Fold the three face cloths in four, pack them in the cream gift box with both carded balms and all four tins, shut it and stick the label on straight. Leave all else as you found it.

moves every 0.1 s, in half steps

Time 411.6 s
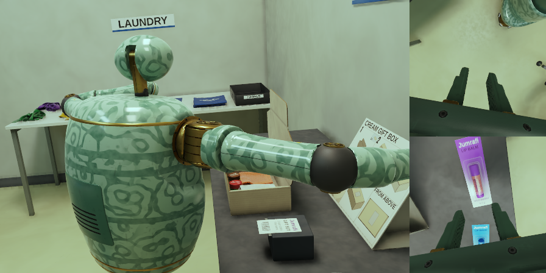C516 R622636453499600500499500400044e554570426 L439613634501600500430500428030e367567629

R541544495
R534554499
R520538501
R508514503
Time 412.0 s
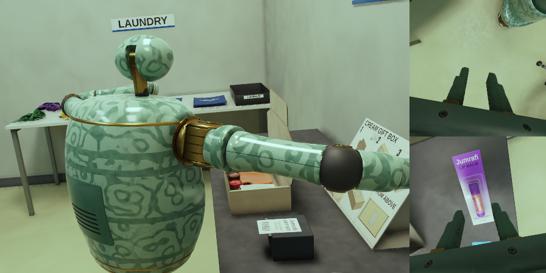C516 R628645451499600500498500400044e560573433 L439613634500600500430500428030e367567629

hold
hold
R500500503
hold
R499500501
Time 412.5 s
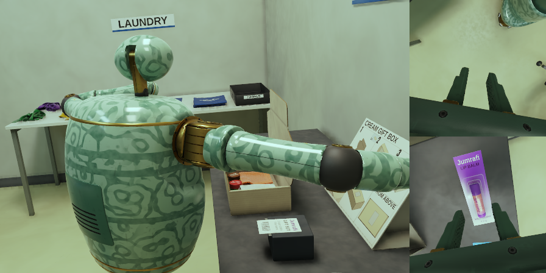C516 R628645452500600500498500400044e560573433 L439613634500600500430500428030e367567629

R500500503
R500500503
hold
hold
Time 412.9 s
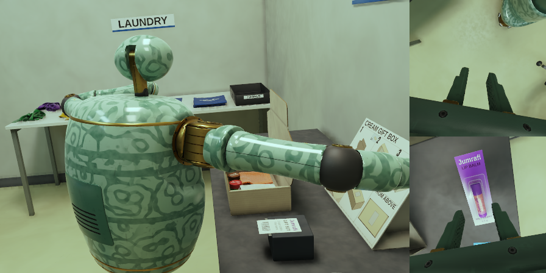C516 R628645452500600500499500400044e560573433 L439613634500600500430500428030e367567629

hold
R500516497
R500534497
R500542497
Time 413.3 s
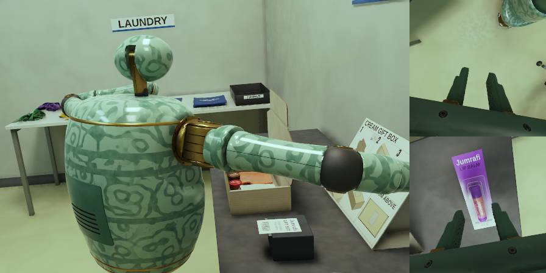C516 R628649452500600500498500400044e561574434 L439613634501600500430500428030e367567629

R500540497501502499500
R500540497
R500538497
R499524499
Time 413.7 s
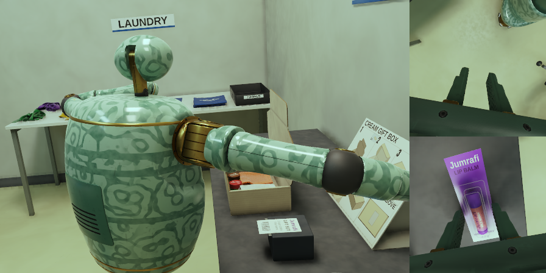C516 R629658451500600500498500400044e562577436 L439613634501600500430500428030e367567629

hold
R500498500
R500498500
R500500500501500501497
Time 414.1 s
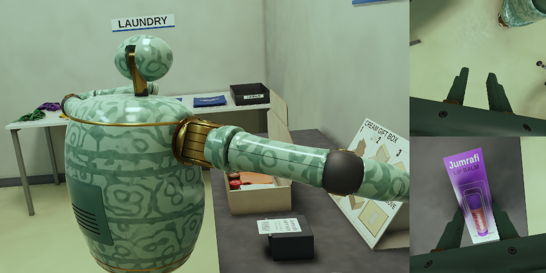C516 R629658452500600500498500400044e562577437 L439613634501600500430500428030e367567629

hold
R500498500500500500500
R500498500499500499497
hold
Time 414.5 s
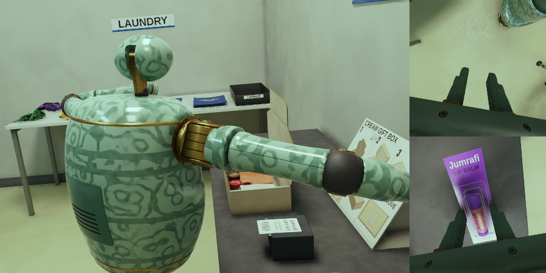C516 R629658452500600500498500400038e562577437 L439613634501600500430500428030e367567629

R499500499500500500497
hold
R500498500500500500497
R500498500
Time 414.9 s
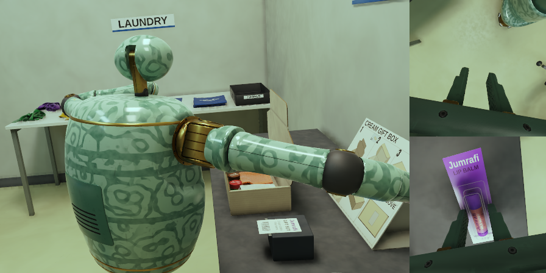C516 R629658452500600500498500400032e562577437 L439613634501600500430500428030e367567629

R500500500500500500497
hold
R500500500500500500497
hold
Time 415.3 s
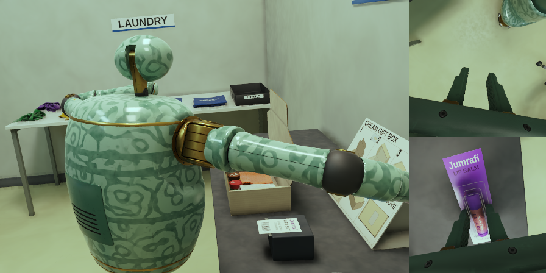C516 R629658451500600500498500400026e562577437 L439613634500600500430500428030e367567629

R499498499500500500497
hold
R500498500500500500497
hold
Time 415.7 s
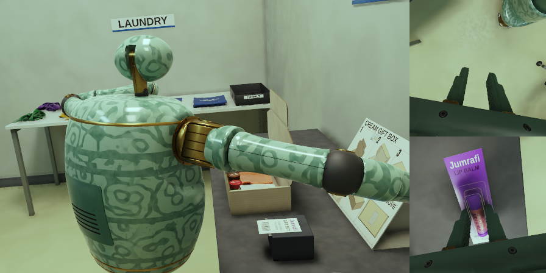C516 R629658451500600500498500400023e562577437 L439613634501600500430500428030e367567629

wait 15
R499498499
hold
hold
hold
R497482500
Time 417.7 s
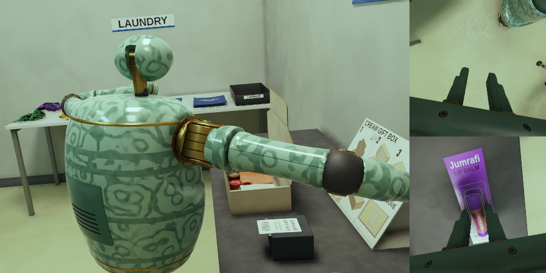C516 R629658451500600500498500400023e562577437 L439613634500600500430500428030e367567629

R497466500
R496456501
R496458501
R497458503500498500500
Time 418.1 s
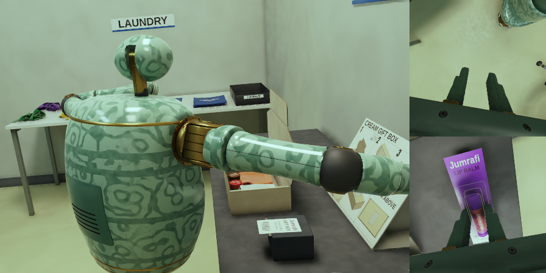C516 R628649452500600500498500400023e560575434 L439613634500600500430500428030e367567629

R499462501
R499474501
hold
hold
hold
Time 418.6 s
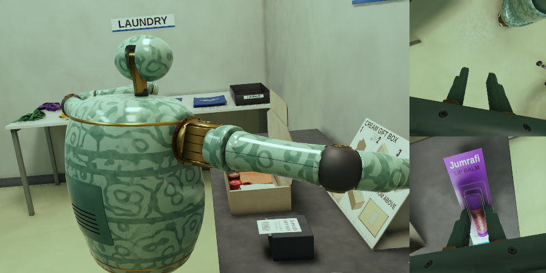C516 R628645452500600500498500400023e559573432 L439613634500600500430500428030e367567629

R484472501500498500500
R469446504
R460436507500496500500
R454446509e472490463
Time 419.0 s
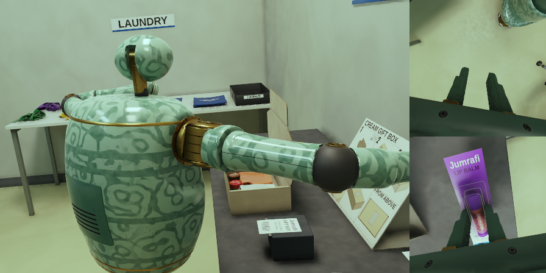C516 R623636453500600500500500400023e555570427 L439613634501600500430500428030e367567629

R451460512e470494465
R447474513500498500500e470496468
R441482516
R433486518
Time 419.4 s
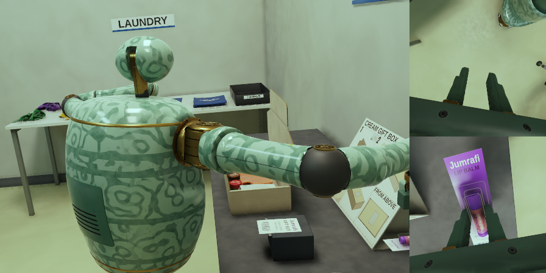C516 R612630456501600500502500400023e548569420 L439613634501600500430500428030e367568629

R424490524
R420490528
R415492532
R414494536500500503500e470496479
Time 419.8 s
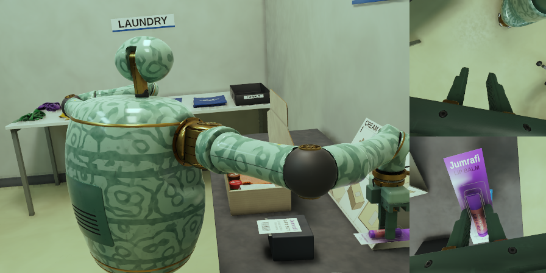C516 R596628462501600500502500400023e540566414 L439613634500600500430500428030e367568629

R415494540
R419496545
R423500552
R428500561e511500506
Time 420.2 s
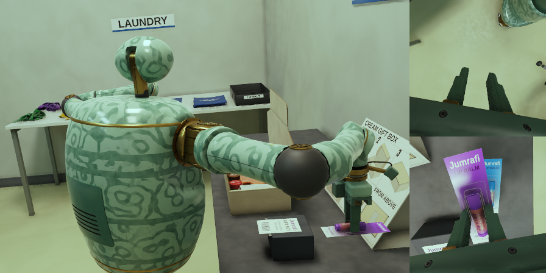C516 R579627471501600500502500400023e537565412 L439613634500600500430500428030e367568629

R429500571e528508518
R432500579
R436500587
R441500590
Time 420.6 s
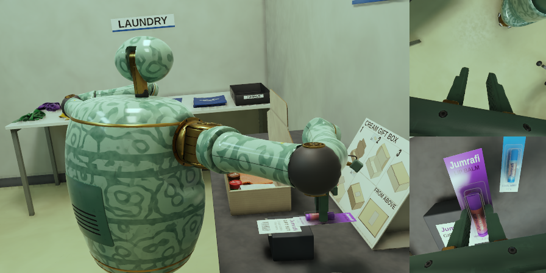C516 R565627487500600500502500400023e545567418 L439613634500600500430500428030e367568629

R449500596500500500500
R456500600
R458498602
R456498600e568526609
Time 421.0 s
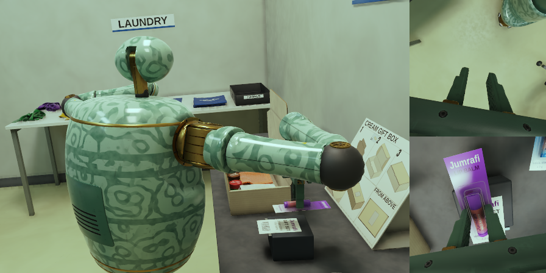C516 R555627508500600499502499400023e562573436 L439613634500600500430500428030e367568629

R447498593503500500500e553520614
R434500585e543516615
R422500577
R419500574
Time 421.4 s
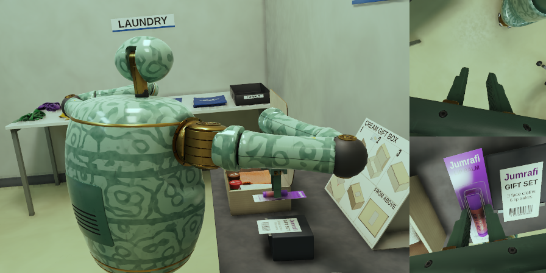C516 R541627527500600500502500400023e572577462 L439613634500600500430500428030e367568629

R432498579
R447500584
R457500592
R465502598e485486611
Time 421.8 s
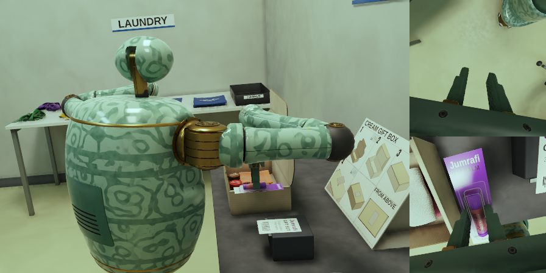C516 R529627545500600499502499400023e574577488 L439613634500600500430500428030e367568629

R475502599e480476600
R485502598e475476588
R493500596e473490577
R503500592e472504567
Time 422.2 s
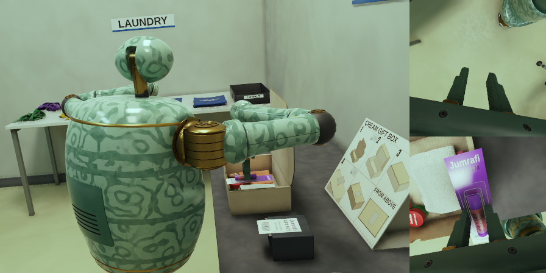C516 R525628566500600499502499400023e569573508 L439613634500600500430500428030e367568629

R510502588501500501500
R516502586503500503500
R521502584
R524502582
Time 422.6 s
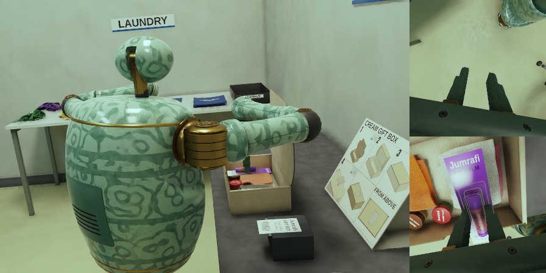C516 R527628584498600499502499400023e563574520 L439613634500600500430500428030e367568629

R522502577501500501500
R522504575
R521504570503500503500
R521506567
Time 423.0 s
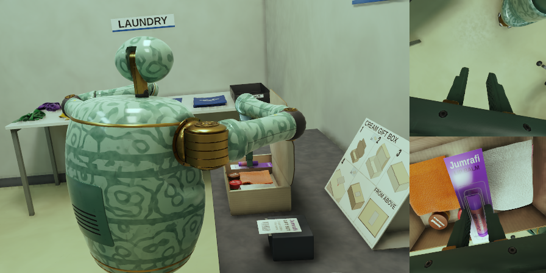C516 R531629600497600499502499400023e555576531 L439613634500600500430500428030e367568629

R520512563501500504500
R517520563503500506500e447524546
R516528562503502506500e439530546
R516534553501502504500
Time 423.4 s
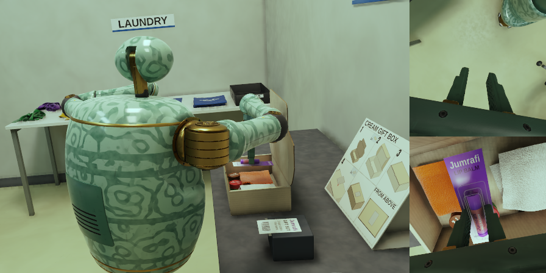C516 R534633613492600499502500400023e543580541 L439613634500600500430500428030e367568629

R513524532
R509508510503500500500
R507502499
hold
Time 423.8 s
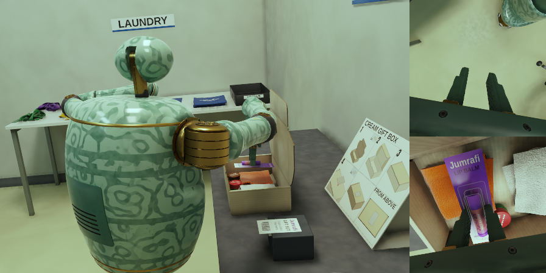C516 R535636617491600500502500400023e537581545 L439613634501600500430500428030e367568629

hold
hold
R503512497
R504528499
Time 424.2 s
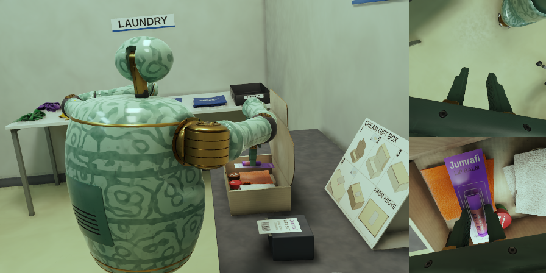C516 R535637617491600500502500400023e537581544 L439613634501600500430500428030e367568629

R504536499
R504534499
R504534499
R504530499
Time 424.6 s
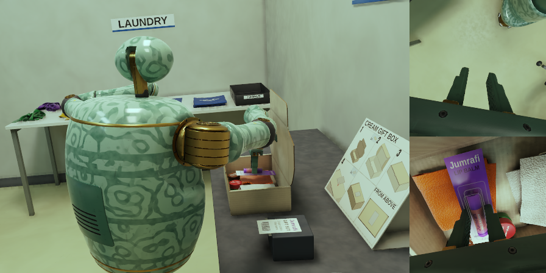C516 R536645617491600500502500400023e536585545 L439613634501600500430500428030e367568629

R503520500
hold
hold
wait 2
R499502499
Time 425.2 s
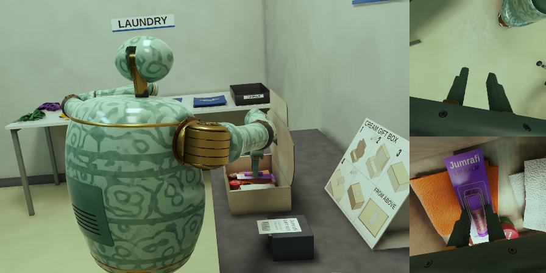C516 R537647617491600500502500400023e535586545 L439613634501600500430500428030e367568629

R499504499
R501506499499498501500
R501506499
R499506499500500500500
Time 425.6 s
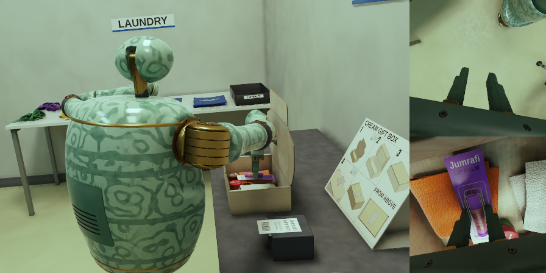C516 R537649617491600499502500400023e534587545 L439613634501600500430500428030e367568629

R499506499
R500506500
R500498500
hold
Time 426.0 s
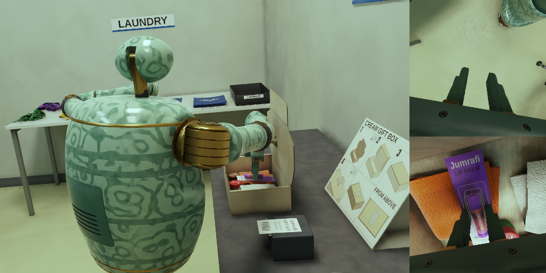C516 R537649617491600500502500400023e534587545 L439613634501600500430500428030e367568629

hold
hold
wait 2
R499498499500500500511
hold
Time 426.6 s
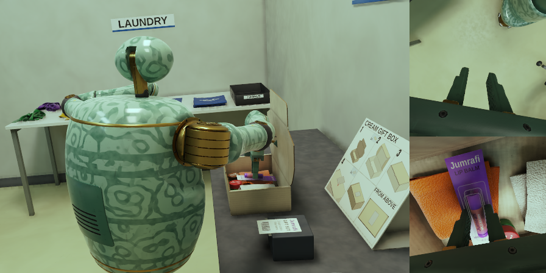C516 R537649617491600500502500400028e534587545 L439613634501600500430500428030e367568629

hold
hold
hold
hold
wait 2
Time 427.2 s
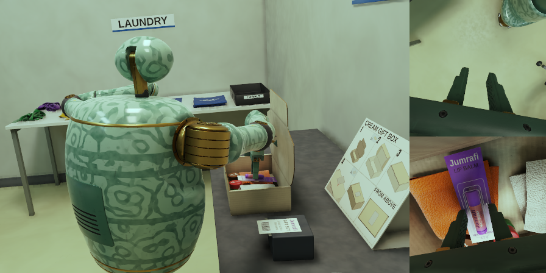C516 R537649617491600500502500400034e534587545 L439613634501600500430500428030e367568629

R500472500
R501446499500500500505
R499432496500500497500
R495436488500500494506
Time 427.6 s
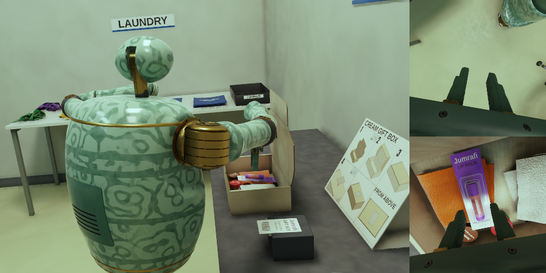C516 R536638617492600500502500400045e537583544 L439613634501600500430500428030e367568629

R488438481500500492500
R484446477499500493500
R488466481
hold
